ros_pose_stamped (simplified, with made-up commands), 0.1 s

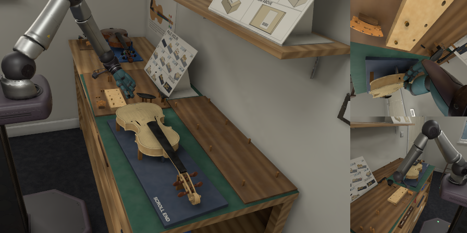R 487 37 112, -1 -99 -12, 60 9 -80, 4, tips 15 37 124, 24 54 124, 6 58 126, -10 43 56, -22 42 51. Base. Camera 150 -1195 775, 37 77 -52, 92 -39 8
pose: {position: {x: 0.4871, y: 0.0370, z: 0.1119}, orientation: {x: 0.239, y: 0.708, z: -0.632, w: 0.206}}
gripper: {position: 0.0035}
thumb: {thumb_x: 0.0149, thumb_y: 0.0372, thumb_z: 0.1240}
index: {index_x: 0.0235, index_y: 0.0536, index_z: 0.1245}
middle: {middle_x: 0.0056, middle_y: 0.0578, middle_z: 0.1259}
ring: {ring_x: -0.0104, ring_y: 0.0432, ring_z: 0.0563}
little: {little_x: -0.0217, little_y: 0.0417, little_z: 0.0514}
base: {forward: 0.0000, left: 0.0000, turn_left: 0.000}

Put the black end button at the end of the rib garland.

pose: {position: {x: 0.4912, y: 0.0166, z: 0.0948}, orientation: {x: 0.185, y: 0.686, z: -0.669, w: 0.220}}
gripper: {position: 0.0000}
thumb: {thumb_x: 0.0137, thumb_y: 0.0448, thumb_z: 0.1214}
index: {index_x: 0.0230, index_y: 0.0523, index_z: 0.1247}
middle: {middle_x: 0.0055, middle_y: 0.0516, middle_z: 0.1229}
ring: {ring_x: -0.0105, ring_y: 0.0434, ring_z: 0.0559}
little: {little_x: -0.0220, little_y: 0.0416, little_z: 0.0517}
base: {forward: 0.0000, left: -0.0001, turn_left: 0.000}
